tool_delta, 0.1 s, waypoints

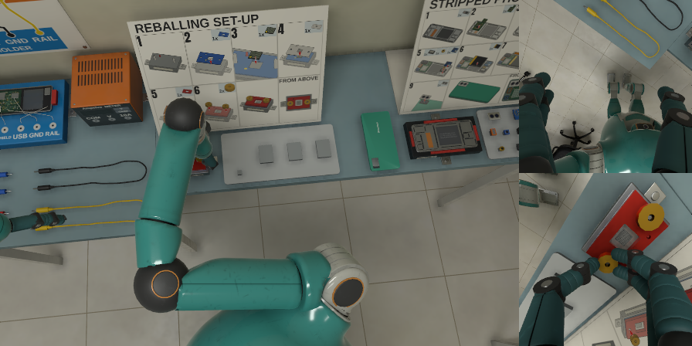R -142 935 315, -1 100 1, -74 -1 67, 14, tips 0 -15 145, 12 15 146, -12 16 146. L -415 712 80, 0 100 0, 81 0 58, 126, tips 0 75 145, 12 -74 147, -12 -74 147. Base. Camera 987, 0 96 28, 100 0 0

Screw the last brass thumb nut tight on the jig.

R500501500500500579486t500522489i500483493m500483493 L500500500 B500500500
